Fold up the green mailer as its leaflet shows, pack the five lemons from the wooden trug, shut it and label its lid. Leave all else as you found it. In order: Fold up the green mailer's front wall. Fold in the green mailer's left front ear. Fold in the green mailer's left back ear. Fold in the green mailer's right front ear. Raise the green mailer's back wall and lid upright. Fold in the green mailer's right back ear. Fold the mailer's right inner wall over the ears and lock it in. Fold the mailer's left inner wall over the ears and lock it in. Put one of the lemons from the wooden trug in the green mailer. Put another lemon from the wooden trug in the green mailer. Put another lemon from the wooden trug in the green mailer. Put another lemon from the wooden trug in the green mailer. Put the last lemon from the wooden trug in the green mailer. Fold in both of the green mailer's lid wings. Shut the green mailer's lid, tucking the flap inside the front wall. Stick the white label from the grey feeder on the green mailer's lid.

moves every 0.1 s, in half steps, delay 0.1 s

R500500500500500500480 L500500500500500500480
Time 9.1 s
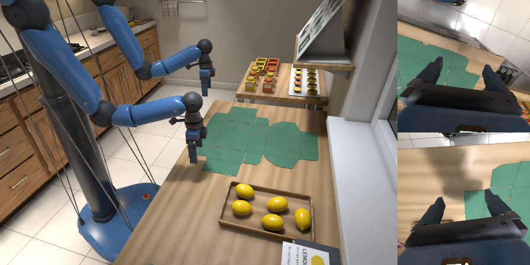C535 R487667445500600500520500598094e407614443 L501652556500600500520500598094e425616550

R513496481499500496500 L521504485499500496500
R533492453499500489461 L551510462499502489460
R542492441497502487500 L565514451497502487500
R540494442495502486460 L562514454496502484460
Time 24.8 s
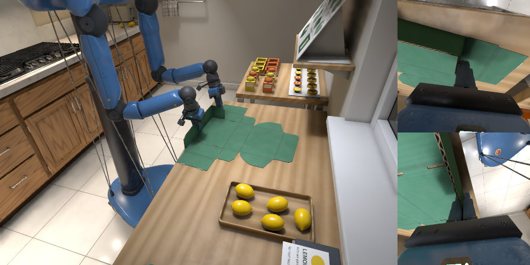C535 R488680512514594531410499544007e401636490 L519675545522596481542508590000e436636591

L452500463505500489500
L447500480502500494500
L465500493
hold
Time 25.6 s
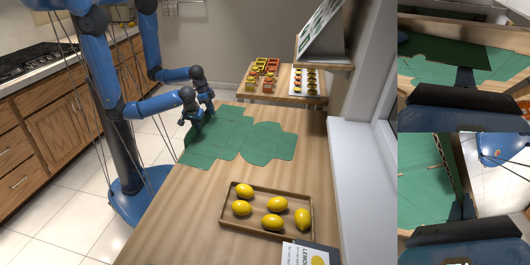C535 R487680512513594532409499542007e401636490 L508674537531594486541500591000e430636595

L512396503497502505500
L525420509491502510500
L554448516488502515500
L579474523485504519500
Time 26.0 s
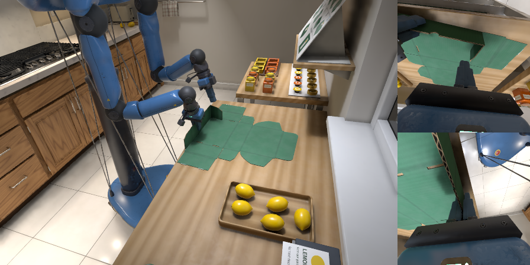C535 R488680512514594532410499543007e401636490 L511654538526595481542506590000e440636588

L594498529481506524500
R500500500502502501500 L601514531478506527500
R499494496511502497500 L603522531476504529500
R498486493521502491500 L601528533476504529500
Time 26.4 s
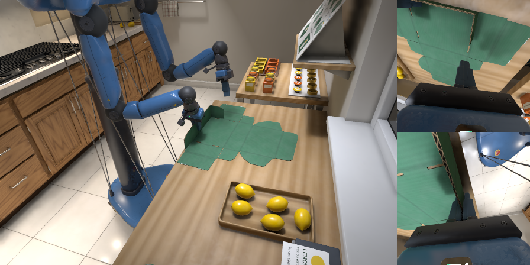C535 R488679512514594533410499543007e400636490 L533654544507594466543528586000e462631585

R498484491523502490500 L591532530477504525500
R496482493523500490500 L582536526480504522500
R496482493525500490500 L568546516485504519500
R496480491528502489500 L552558506488502513500
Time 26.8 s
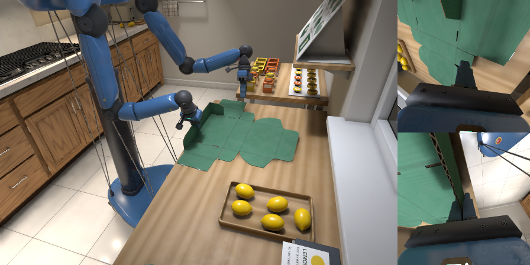C535 R487676510520587545410499543008e396636490 L551661550489587452538549579000e479624587

R498486493521502491500 L528570487491500510500
R499494498 L503578466494500507500
L489572456
R500498500 L486560459500500500500
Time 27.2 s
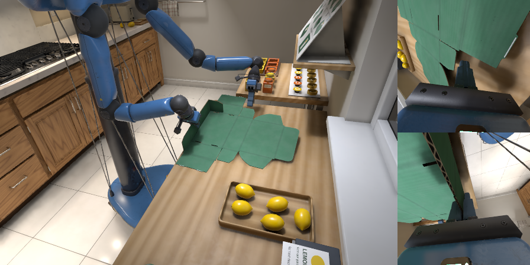C535 R487674509525580555410499543007e394636491 L558675547480581445534559573000e491615587

L489540472
L495516488
R500500500502500501500 L499486496499500498500
R501502502499500502500 L499458498497498497500
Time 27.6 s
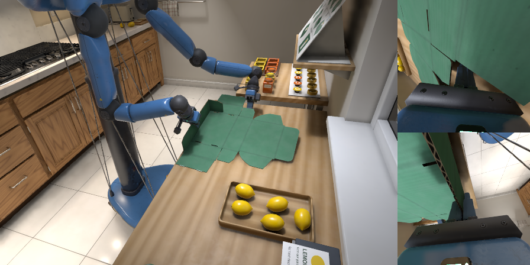C535 R487673509525580555410499543007e394636491 L556683541480581444534559573000e491615585

R502508507490500506500 L496454493497496497500
R502516509481500509500 L491468485495494495500
R504520509476500512500 L489486479498494491500
R504522509474500514500 L486504474506494487500
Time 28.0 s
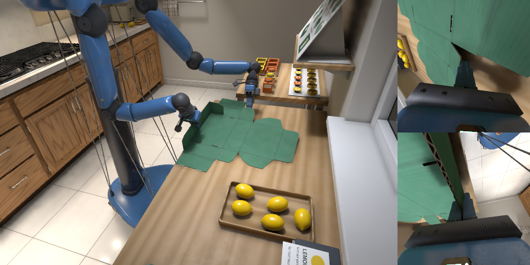C535 R487676510521586546410499543007e397636490 L554676539485580442534560573000e484620585

R504520509476498512500 L486510467512494485500
R502514507481498509500 L483508462517494484500
R499508504488498507500 L480506458521496483500
L479506455525498482500
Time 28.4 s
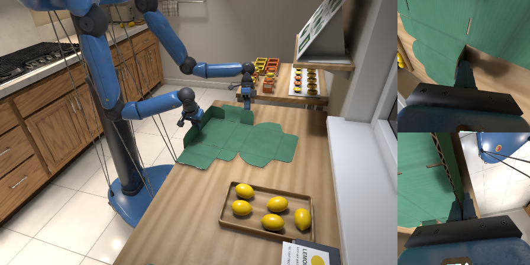C535 R488680512515593533410499545007e400636490 L551677532498587450537547580000e474625581

R500502500 L479512455527498484500
L480520458528500487500
L484528465526500488500
L487534470517500490500
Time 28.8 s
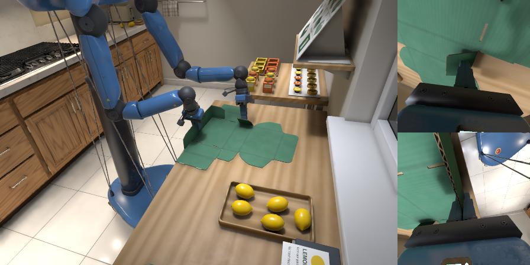C535 R488680512515594532410499544007e400636490 L547680523508594467541527587000e470627576

L489528479509500496500
L496512491
L501502498
hold
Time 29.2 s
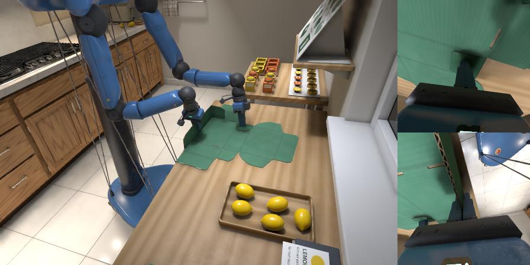C535 R488680512514594532410499544007e401636490 L545685519512596476541517589000e469626572

hold
L500468500
L500416500500500500508
L497394503501500498500
L492406508501500496524
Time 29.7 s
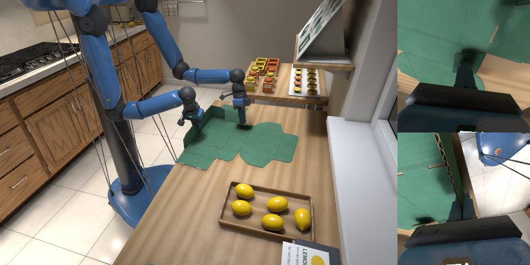C535 R488680512514594532410499544007e401636490 L545673519512596476541517589000e469626572

L473432524500502492500
L451460545502502486540
L439482558503500482537
L436494562504500478528
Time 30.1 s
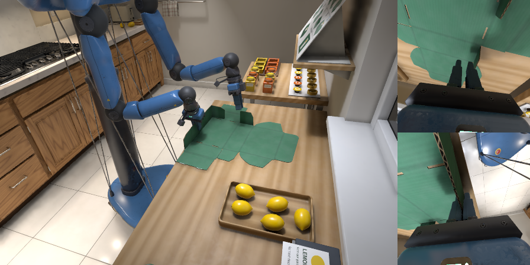C535 R488680512514594532410499544007e401636490 L539661524519595476543514589022e462630576

L434504563504502476500
L428514568504502476500
L442528557503500482500
L470540534501500488500
